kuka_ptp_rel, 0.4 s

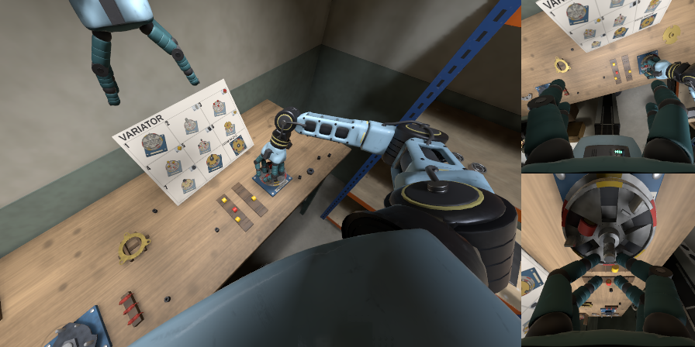R joints 47 60 -63 102 -89 76 16, 425 -212 77, -12 39 -91, -95 -31 0, 19, tips 18 -17 131, 19 18 130, -19 16 131, -19 -16 131. L joints 137 1 -115 59 -39 98 -39, 473 -4 454, 0 0 -100, 0 -100 0, 112, tips 19 66 131, 19 -66 131, -19 -66 131, -19 66 131. Torso joints 782. Base. Camera 118 -35 619, 49 -25 -83, -45 -89 0

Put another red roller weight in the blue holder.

R: PTP_REL {A1 4.03, A2 -2.44, A3 -1.06, A4 0.12, A5 1.86, A6 5.61, A7 -4.43}
R: GRIP(27.1)
R: SET_thumb({thumb_x 0.0, thumb_y -1.3, thumb_z 0.4})
R: SET_index({index_x 0.0, index_y 2.9, index_z 0.8})
R: SET_middle({middle_x 0.0, middle_y 1.4, middle_z 0.0})
R: SET_ring({ring_x 0.0, ring_y -2.0, ring_z 0.0})
L: PTP_REL {A1 -0.05, A2 -0.02, A3 -0.02, A4 -0.16, A5 -0.01, A6 0.07, A7 -0.10}
